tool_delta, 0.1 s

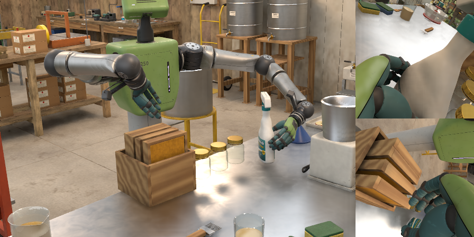R -92 449 1505, 57 81 11, -36 13 92, 33, tips 15 23 124, 21 71 126, 4 71 126, -12 72 122, -28 74 109. L 333 664 1838, -88 46 -5, -5 1 100, 96, tips 15 8 124, 19 -105 123, 3 -104 125, -14 -100 122, -27 -99 105. Camera 1626, -1 30 96, 100 4 0

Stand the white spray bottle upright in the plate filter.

R500500500500500500501t500499500i499500500m500500500r500500500l500500500 L497500501500500500487t502467503i500512503m501516500r501508501l500500500
